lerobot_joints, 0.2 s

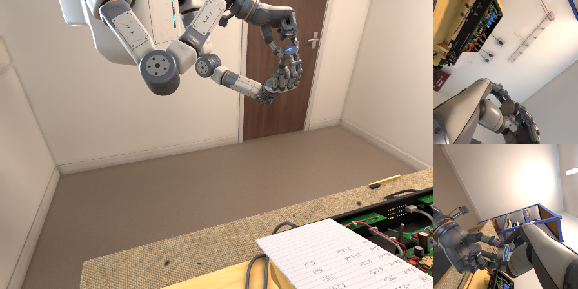R joints 46 16 -47 120 17 -81 0, 485 27 405, 58 -9 -81, 53 80 29, 20, tips 16 22 125, 16 69 125, 7 45 63, -10 43 56, -22 42 51. L joints 16 -2 -6 62 139 -69 41, 488 28 392, 3 -31 95, -68 69 24, 31, tips 15 -23 125, 23 -69 125, 5 -70 125, -10 -43 56, -22 -42 50. Torso joints 808. Camera 632 -696 533, -39 76 -51, 89 45 -1
{"right_j1.pos": 45.9, "right_j2.pos": 15.8, "right_j3.pos": -47.3, "right_j4.pos": 119.9, "right_j5.pos": 16.5, "right_j6.pos": -81.3, "right_j7.pos": 0.0, "right_grip.pos": 21, "right_thumb_x.pos": 15.7, "right_thumb_y.pos": 21.8, "right_thumb_z.pos": 124.5, "right_index_x.pos": 15.6, "right_index_y.pos": 69.2, "right_index_z.pos": 125.3, "right_middle_x.pos": 6.7, "right_middle_y.pos": 44.8, "right_middle_z.pos": 62.8, "right_ring_x.pos": -10.1, "right_ring_y.pos": 43.1, "right_ring_z.pos": 55.9, "right_little_x.pos": -22.0, "right_little_y.pos": 42.1, "right_little_z.pos": 50.7, "left_j1.pos": 15.5, "left_j2.pos": -1.5, "left_j3.pos": -5.7, "left_j4.pos": 62.3, "left_j5.pos": 139.0, "left_j6.pos": -69.1, "left_j7.pos": 40.6, "left_grip.pos": 33, "left_thumb_x.pos": 14.6, "left_thumb_y.pos": -23.0, "left_thumb_z.pos": 124.5, "left_index_x.pos": 23.4, "left_index_y.pos": -68.9, "left_index_z.pos": 125.0, "left_middle_x.pos": 5.4, "left_middle_y.pos": -69.6, "left_middle_z.pos": 125.5, "left_ring_x.pos": -10.1, "left_ring_y.pos": -42.8, "left_ring_z.pos": 55.8, "left_little_x.pos": -22.3, "left_little_y.pos": -41.8, "left_little_z.pos": 50.3, "t1.pos": 807.9}

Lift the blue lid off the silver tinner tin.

{"right_j1.pos": 45.8, "right_j2.pos": 15.9, "right_j3.pos": -46.7, "right_j4.pos": 120.2, "right_j5.pos": 16.9, "right_j6.pos": -81.0, "right_j7.pos": 0.1, "right_grip.pos": 5, "right_thumb_x.pos": 19.0, "right_thumb_y.pos": 62.4, "right_thumb_z.pos": 108.4, "right_index_x.pos": 21.5, "right_index_y.pos": 32.4, "right_index_z.pos": 108.5, "right_middle_x.pos": 6.7, "right_middle_y.pos": 44.8, "right_middle_z.pos": 62.7, "right_ring_x.pos": -10.2, "right_ring_y.pos": 43.4, "right_ring_z.pos": 55.9, "right_little_x.pos": -21.3, "right_little_y.pos": 41.4, "right_little_z.pos": 51.3, "left_j1.pos": 15.4, "left_j2.pos": -1.5, "left_j3.pos": -5.5, "left_j4.pos": 61.4, "left_j5.pos": 139.1, "left_j6.pos": -69.5, "left_j7.pos": 40.1, "left_grip.pos": 17, "left_thumb_x.pos": 17.7, "left_thumb_y.pos": -61.9, "left_thumb_z.pos": 109.3, "left_index_x.pos": 20.8, "left_index_y.pos": -50.3, "left_index_z.pos": 119.9, "left_middle_x.pos": 5.4, "left_middle_y.pos": -49.0, "left_middle_z.pos": 116.5, "left_ring_x.pos": -10.2, "left_ring_y.pos": -43.0, "left_ring_z.pos": 55.7, "left_little_x.pos": -22.0, "left_little_y.pos": -41.8, "left_little_z.pos": 50.2, "t1.pos": 807.9}
